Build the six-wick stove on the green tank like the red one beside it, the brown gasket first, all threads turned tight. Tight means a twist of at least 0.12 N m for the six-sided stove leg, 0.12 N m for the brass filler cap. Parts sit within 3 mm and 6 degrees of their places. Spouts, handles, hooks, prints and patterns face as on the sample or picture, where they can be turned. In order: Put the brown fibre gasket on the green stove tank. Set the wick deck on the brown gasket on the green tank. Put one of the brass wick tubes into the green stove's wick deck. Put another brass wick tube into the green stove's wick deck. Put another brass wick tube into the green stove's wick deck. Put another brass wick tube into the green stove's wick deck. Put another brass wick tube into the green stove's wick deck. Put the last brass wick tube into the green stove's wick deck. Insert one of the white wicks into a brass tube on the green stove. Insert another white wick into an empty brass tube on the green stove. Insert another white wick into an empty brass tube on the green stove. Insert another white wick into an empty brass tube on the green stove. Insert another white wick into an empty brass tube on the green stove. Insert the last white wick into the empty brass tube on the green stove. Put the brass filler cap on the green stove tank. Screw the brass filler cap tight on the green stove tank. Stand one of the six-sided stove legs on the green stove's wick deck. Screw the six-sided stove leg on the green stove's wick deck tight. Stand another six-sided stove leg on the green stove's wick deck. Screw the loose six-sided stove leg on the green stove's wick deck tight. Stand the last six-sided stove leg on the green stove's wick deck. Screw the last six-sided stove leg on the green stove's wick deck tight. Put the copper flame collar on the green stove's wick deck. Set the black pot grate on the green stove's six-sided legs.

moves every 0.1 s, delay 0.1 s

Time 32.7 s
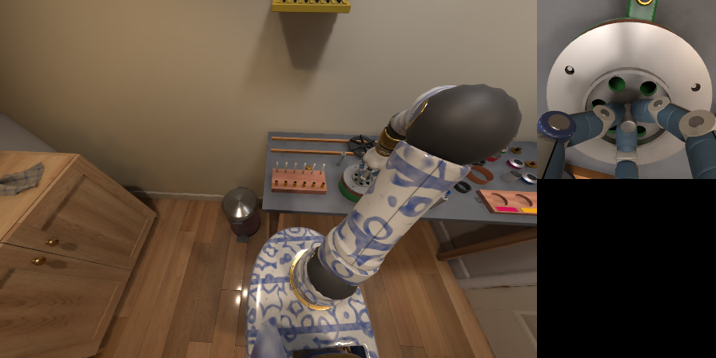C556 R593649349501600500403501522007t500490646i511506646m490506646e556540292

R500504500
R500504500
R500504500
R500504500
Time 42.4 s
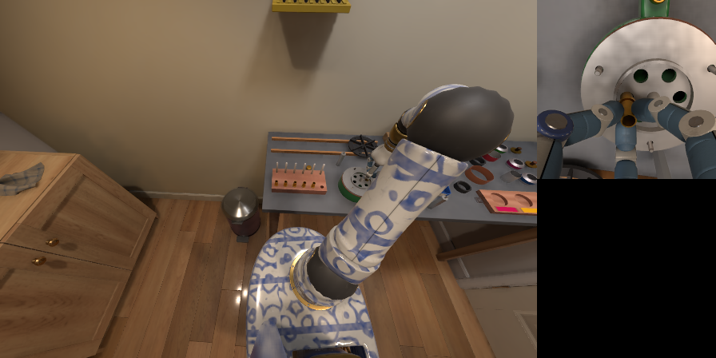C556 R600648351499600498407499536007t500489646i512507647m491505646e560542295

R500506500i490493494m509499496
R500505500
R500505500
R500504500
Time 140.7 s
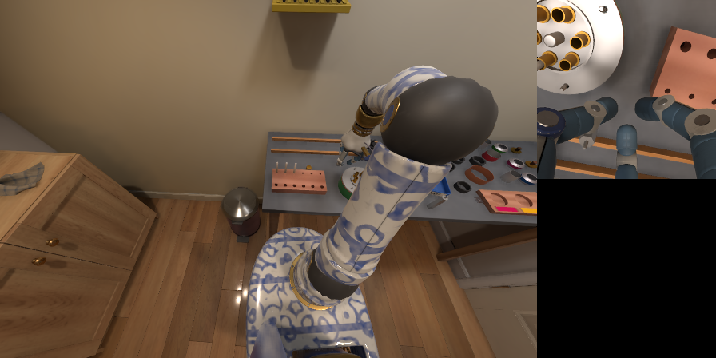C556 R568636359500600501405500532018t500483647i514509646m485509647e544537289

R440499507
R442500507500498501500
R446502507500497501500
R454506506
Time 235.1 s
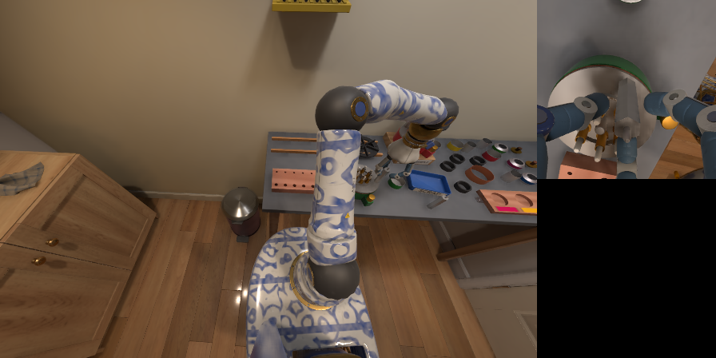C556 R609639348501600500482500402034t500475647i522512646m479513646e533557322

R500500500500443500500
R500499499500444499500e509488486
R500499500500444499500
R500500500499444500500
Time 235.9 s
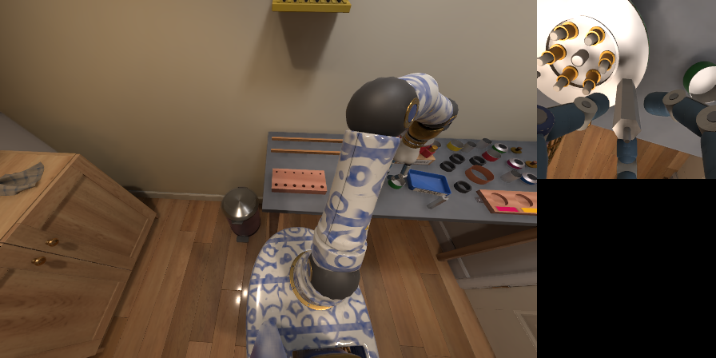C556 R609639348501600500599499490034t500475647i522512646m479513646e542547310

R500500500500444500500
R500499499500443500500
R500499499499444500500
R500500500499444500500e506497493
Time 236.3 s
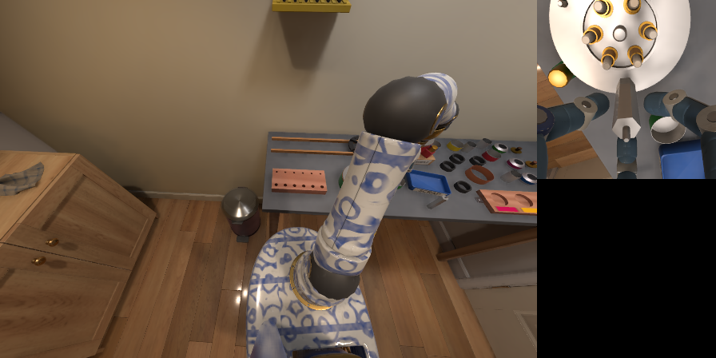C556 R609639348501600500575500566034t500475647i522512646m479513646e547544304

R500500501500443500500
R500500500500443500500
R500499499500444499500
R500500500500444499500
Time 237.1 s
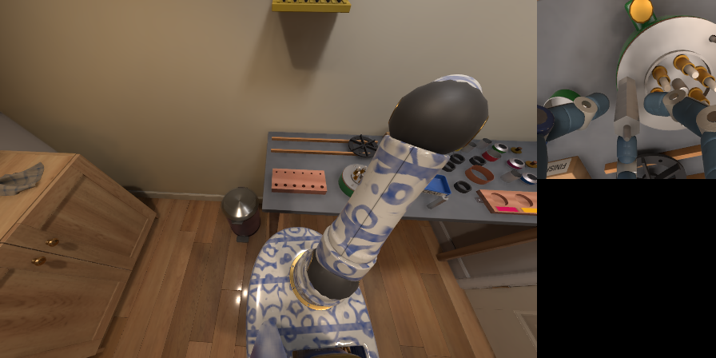C556 R609639348501600500428500570034t500475647i522512646m479513646e553542298

R500500500500466500500t500506500i496498500
R500500500500480499500t500506500i495497500m504498500
R499500500500490500500t500502499i498499499
R500500500500496500500t500508496i489494495m509495495
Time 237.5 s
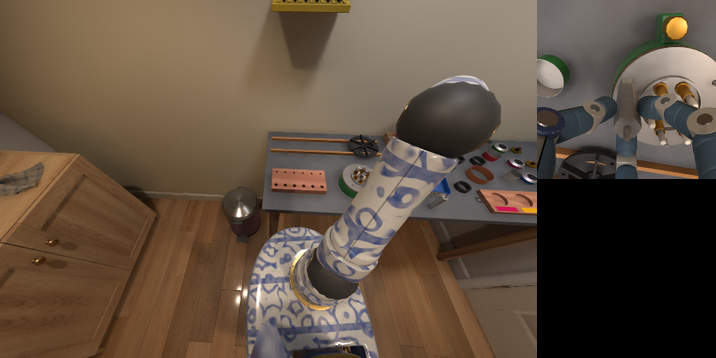C556 R609639348501600500406501534019t500483647i516509647m485509646e555541296

R500500500500500500500t500514493i482490490m517490490
R500500500500505500500t500510495i487492493m512493493
R500499500500514500500t500513494i482490490m516490491
R500499500500527500500i482489489m517490490
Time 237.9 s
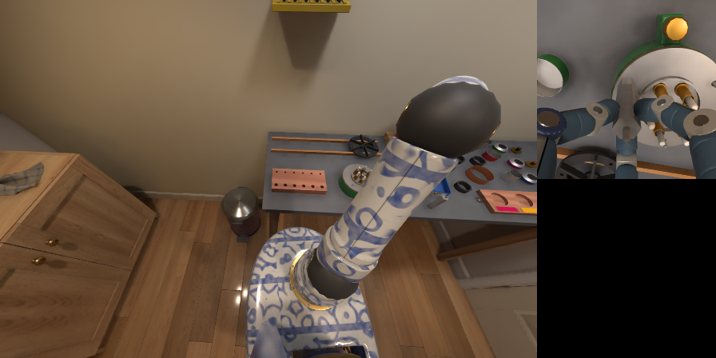C556 R609639348500600500407500537014t500485645i513508646m487508645e555541296

R500499500500540500500
R500499500501550500500t500514493i481489488m518490489e492502508
R500500500501556500500t500515492i480489487m519489488
R500500500501559501500t500516491i478488486m520488487
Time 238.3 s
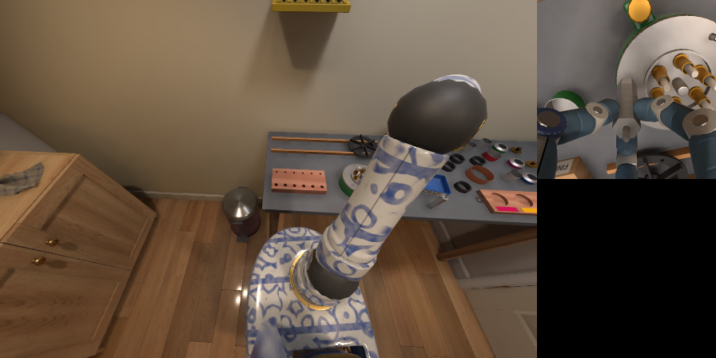C556 R609639348501600500445500584013t500485646i513507646m488507645e553542298

R500499500500559501500
R500499500500559501500
R500500500500559500500
R500500500501558500500
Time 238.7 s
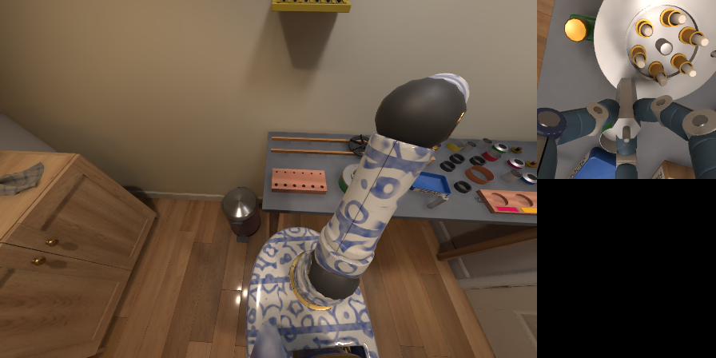C556 R609639348500600500528500596013t500485645i513507646m488507645e550543301

R500500500501558500500e489504511
R500500500500559500500
R500500501500559501500
R500500500501559501500t500515492i480488486m519489487
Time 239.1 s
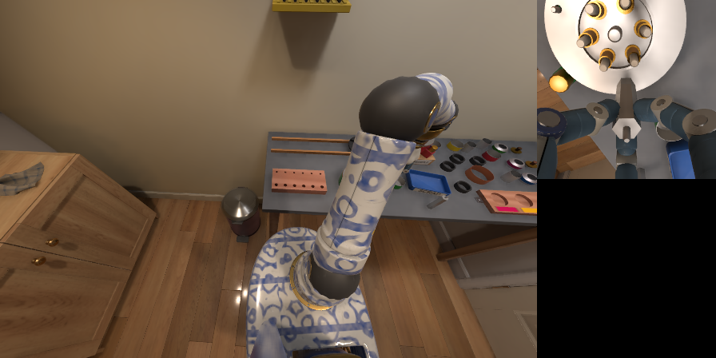C556 R609639348501600500591500542013t500485645i513507646m487507645e546545305

R500500500501558500500
R500500501500559500500
R500500501500559500500e487510516
R500500501500559500500
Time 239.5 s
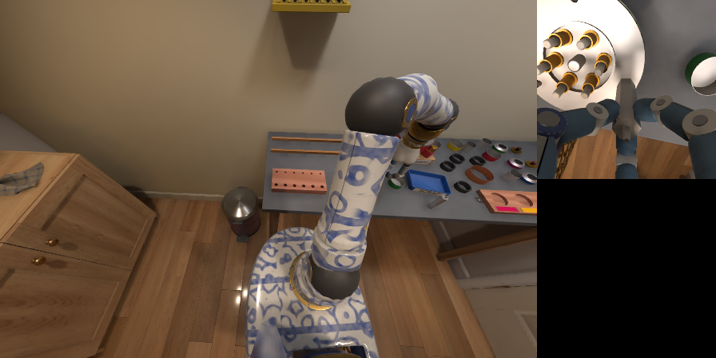C556 R609639348500600500591500459013t500485645i513507646m487507645e542547310

R499500500500558500500
R500500500501559500500t500516492i479488486m520488487
R500500500501559500500
R500500501500558501500e489516518
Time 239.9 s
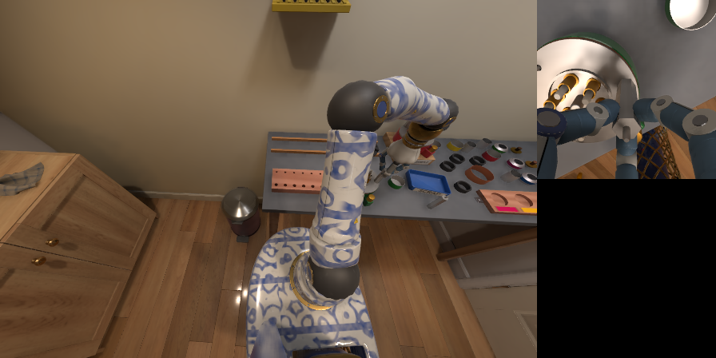C556 R609639348501600500528500404013t500485646i513507646m487507645e537552316

R500500501500558501500
R500500501500559500500
R500500500500554500500t500514493i480488487m519489488
R500500500500546500500
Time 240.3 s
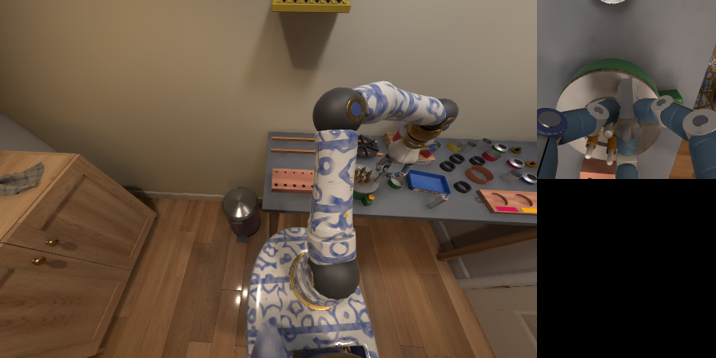C556 R609639348501600500447501415013t500486646i513507646m488508645e533558324

R500500500500534500500t500513493i481489488m518489489
R500500500500521500500e497509507
R500500501500510501500i482489488m517490489
Rm517490490
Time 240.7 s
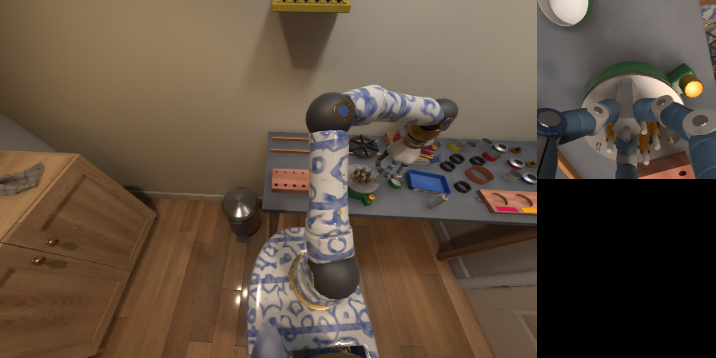C556 R609639348501600500416501446013t500485646i513507646m488508645e530563327

hold
Ri481489488
R500500500
Rt500507497i490494495m509494495
R500500500500499500500t500501500i500499500m501500500
R500500500500497500500t500499500i501500500m499500500
R500501500500494500500t500498500i501501500m499501500
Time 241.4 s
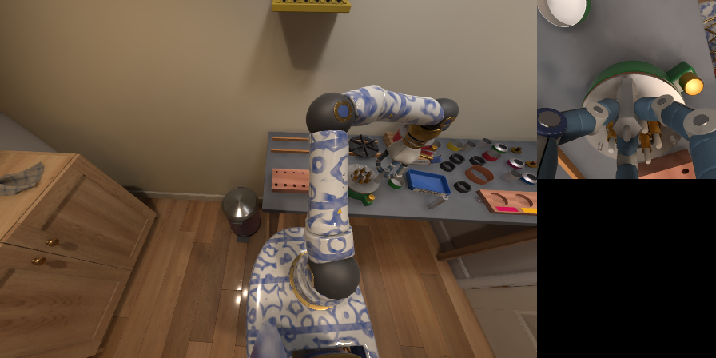C556 R609639348500600500416500446015t500485646i514508646m487508646e531563328

R500501500500485500500t500498499i501501499m498501499
R500500500500473500500t500497500i502501500m498501500
R500500500500461499500t500493500i506503500m494503500
R500499500500451499500i507504500m494503501
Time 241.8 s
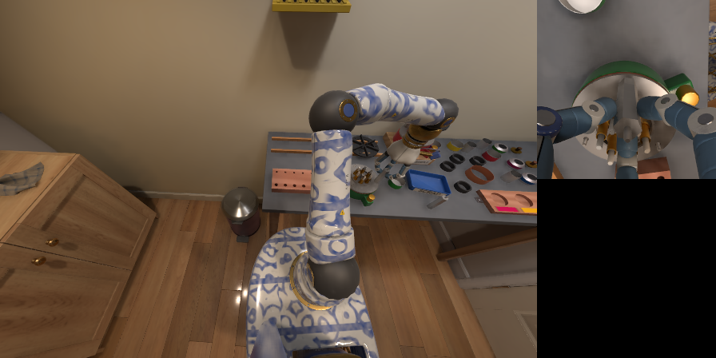C556 R609639348500600500435500424020t500482646i516509646m485509645e532561326

R500499500500446499500i505503500e507486486
R500499500500444500500
R500500499500444500500m498501500
R500500499500443499500
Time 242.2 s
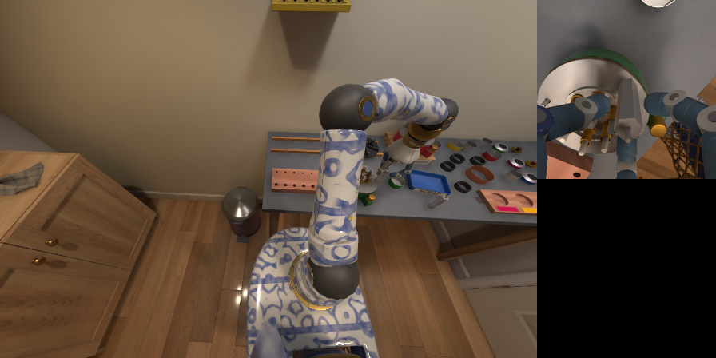C556 R609639348500600500508500400032t500476646i522512646m480512646e535555320

R500500500500444499500t500499500m499500500
R500499501500444499500
R501499500499444500500
R500499499499444500500e510492489
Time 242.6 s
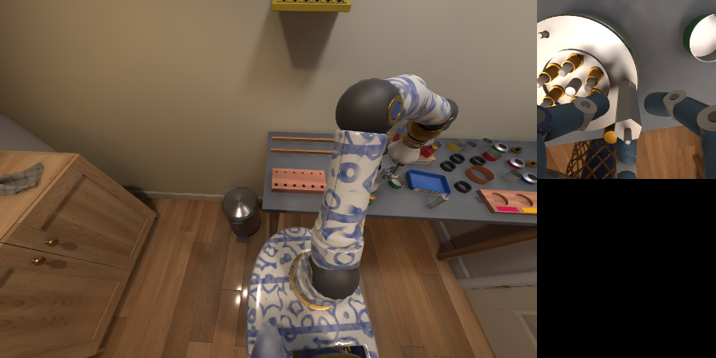C556 R609639348501600500578499438034t500475646i522512646m479512646e539549313

R500500500500444500500
R500500500500443500500
R500500499500443499500
R500499500500444499500
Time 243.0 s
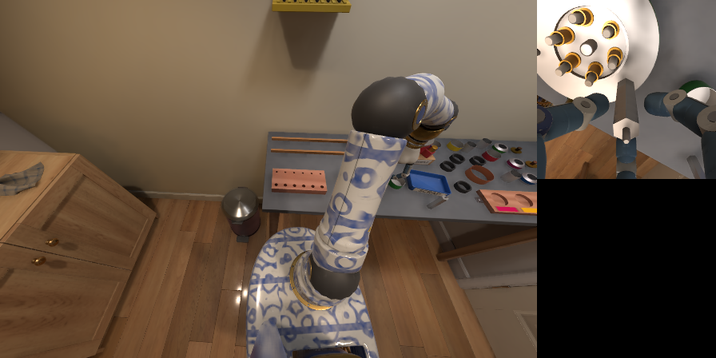C556 R609639348501600500599499516034t500475646i522512646m479512646e544546308

R500499500500444500500
R500500500499444500500
R500500500499444500500
R500499500500444499500
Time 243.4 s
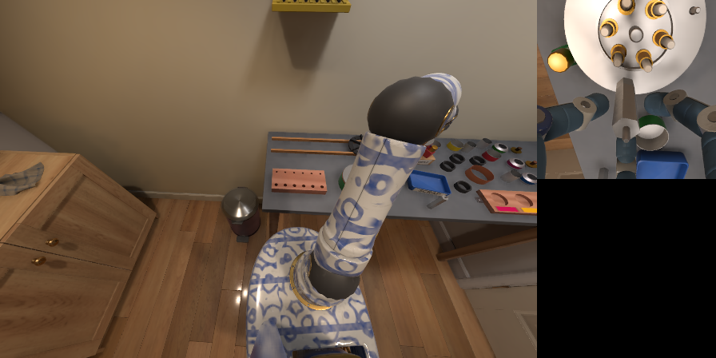C556 R608639348501600500556500583034t500475646i522512646m479512646e548544303

R501499500500443499500
R500500500499443500500i499500500
R500500500499444500500
R500500500500444500500e505499495
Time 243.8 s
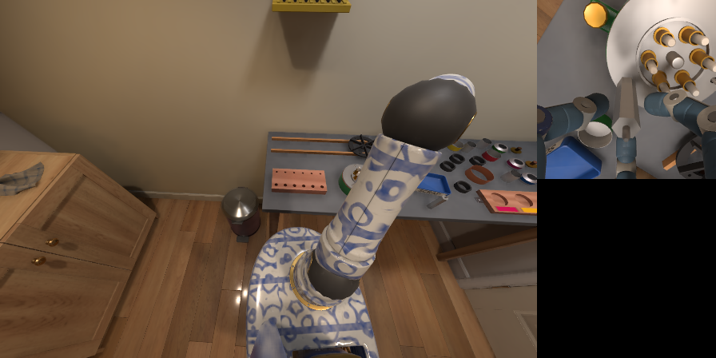C556 R609639348501600500477500597034t500475646i522512646m479512646e552542299

R500499499500448500500t500504500i496498500m504498500
R500500500499455499500t500510500i492495500m508495500
R500500500500466499500t500507498i491495496m509495496
R500500500500480500500t500500501i500499500m501500500
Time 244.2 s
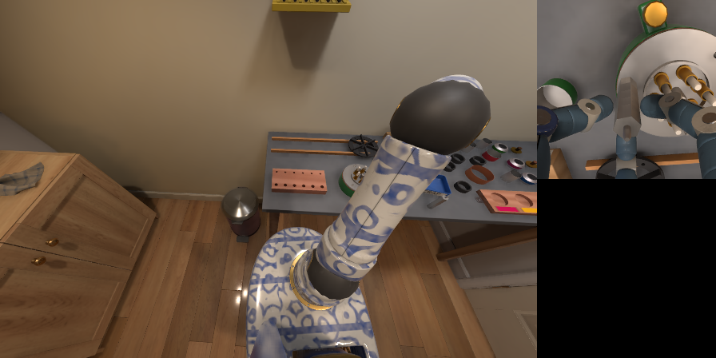C556 R609639348501600500419501558023t500481646i517510646m483510646e554542297

R500499500500490500500t500502501i498499501m502499501
R500500500t500508497i490494496m510494496
R500500500500500500500t500522488i474485483m525485483
R500500500500505500500t500526484i469482475m531482475
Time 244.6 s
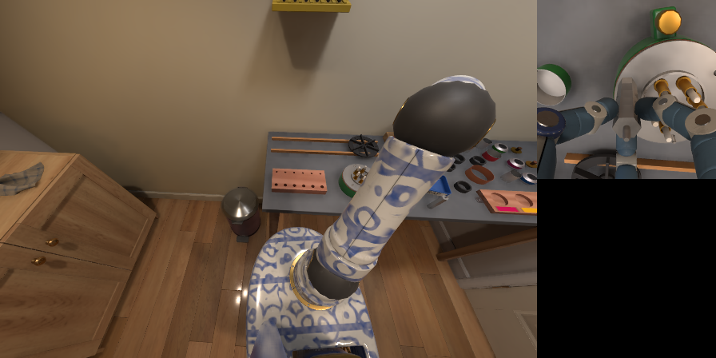C556 R609639348501600500412501547015t500484646i514508646m487507646e555542297

R500499500500514500500t500519489i476486483m524486483
R500499500500527500500t500517491i477487485m522487485
R500499500500539500500
R500499500501549500500t500519489i475486482m524486483
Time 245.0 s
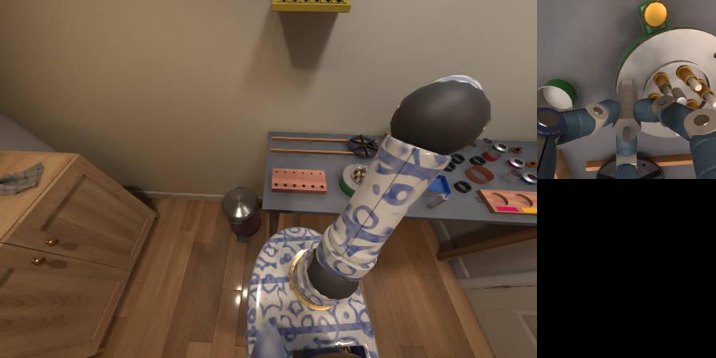C556 R609639348501600500428501569013t500486645i513507645m488507645e554542297

R500499500501555501500t500521488i473485480m526485481
R500499500501557501500t500523486i471483477m528484478
R500499500500556500500
R500499500500556500500t500522487i471484478m527484479e490503510
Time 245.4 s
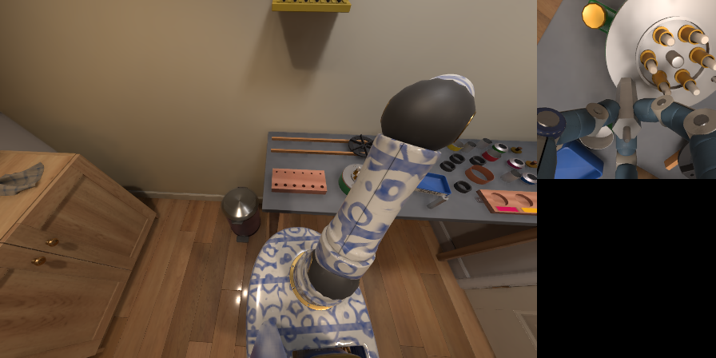C556 R609639348501600500498500600013t500486645i513507645m488507645e552542300

R500499500501557501500i472484478
R500499500501557500500
R500499500500557500500i473485479m527485480
R500499501500557500500
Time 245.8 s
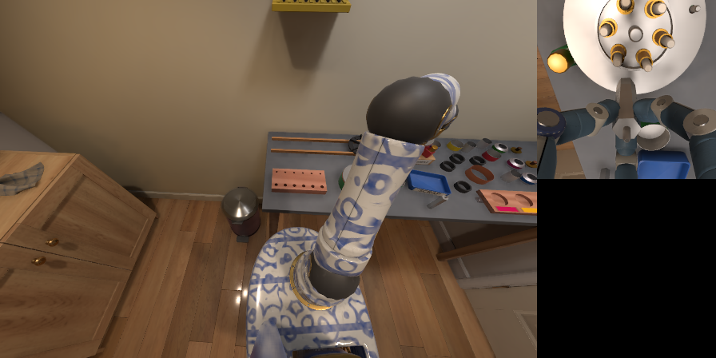C556 R609639348501600500573499569012t500486645i513507645m488507645e548544304

R500500500501557501500
R500500500501557500500e488506513
R500500501500557500500
R500500501500556500500
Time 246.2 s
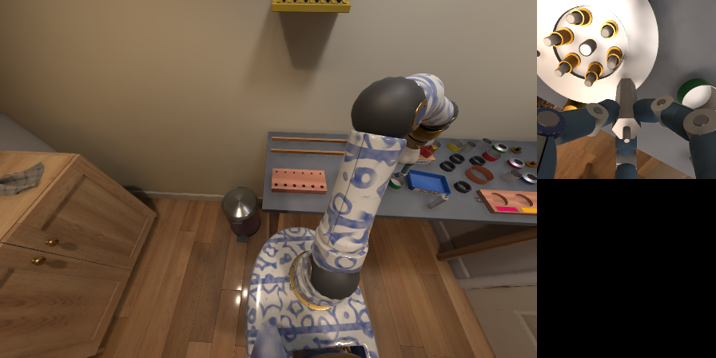C556 R609639348501600500600499493013t500486645i513507645m488507645e544546308

R500500501501556500500t500521488i473484480
R500500500501556500500
R500500500500557501500
R500500501500557501500t500520488i474485480m526485481e488514517
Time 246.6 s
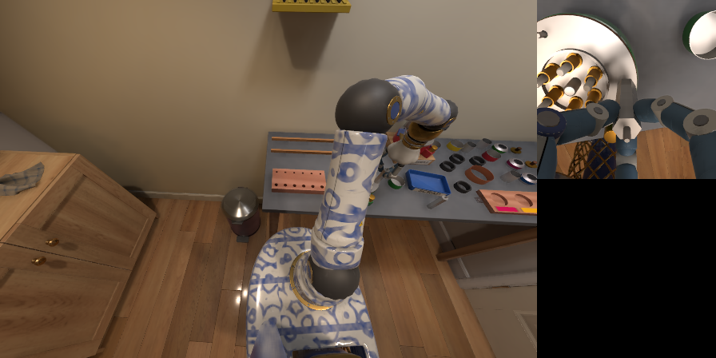C556 R609639348501600500563500422013t500486645i513507645m488507645e539549314

R500500501500557500500
R500500500500556500500m526486481
R500500500500556500500t500520489
R500500500500557500500
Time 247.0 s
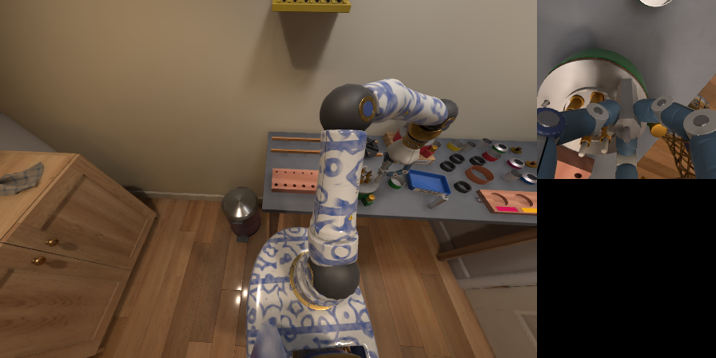C556 R609639348500600500485500401013t500486645i513507645m488507645e535555320

R500500500500553500500e491517516
R500500500500545500500
R500500500500534500500
R500500500500520500500t500519489i474485481m525486482
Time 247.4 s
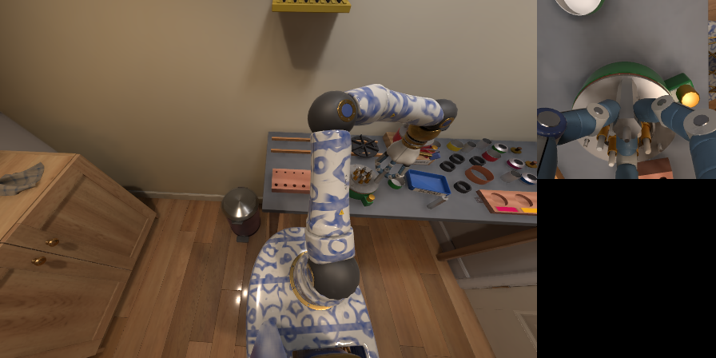C556 R609639348501600500424501435013t500486645i513507645m488507645e531562326

R500500500500509500500
R500500500500503500500
Ri475486482m524486483
hold
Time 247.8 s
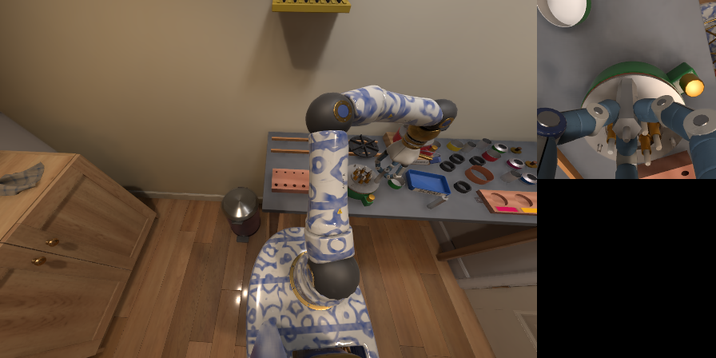C556 R609639348501600500416501446013t500486645i513507645m488507645e530563328

hold
Rt500510495i487492492m513493492
Rt500499500i499500500m501500500
Ri501500500m499500500
Rt500499500i501501500m499501500
Rt500499500i501501500m499501500
Rt500498500i502501500m498501500
Rt500493500i506503500m494503500
Rt500493501m494503501
Ri505503501m495503501
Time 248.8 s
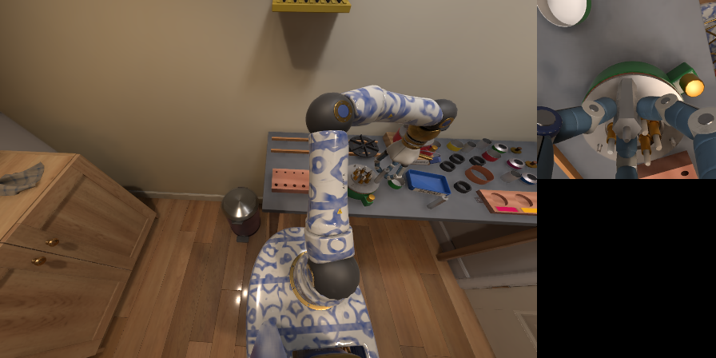C556 R609639348501600500416501446021t500481646i517509646m484509645e530563328

Rm497502501
Rt500499500
R500500500500499500500
R500500500500497500500
